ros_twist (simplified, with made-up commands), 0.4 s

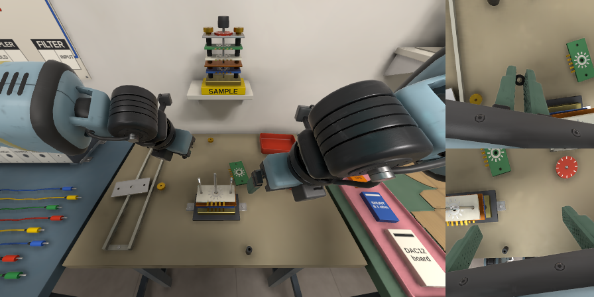R 414 -117 156, 36 6 -93, 15 -99 0, 108. L 545 112 124, 48 -16 -86, -30 -95 1, 12. Base. Head 0 43. Camera 217 0 443, 73 0 -68, 0 -100 0

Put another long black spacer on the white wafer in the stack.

right_twist: {linear: {x: 0.127, y: -0.188, z: 0.004}, angular: {x: 0.03, y: -0.25, z: 0.21}}
right_gripper: {position: 0.108}
left_twist: {linear: {x: -0.185, y: -0.082, z: 0.110}, angular: {x: 0.00, y: 0.00, z: -0.06}}
left_gripper: {position: 0.000}
cmd_vel: {linear: {x: 0.000, y: 0.000}, angular: {z: 0.000}}
head: {pan: 0.00, tilt: 0.00}
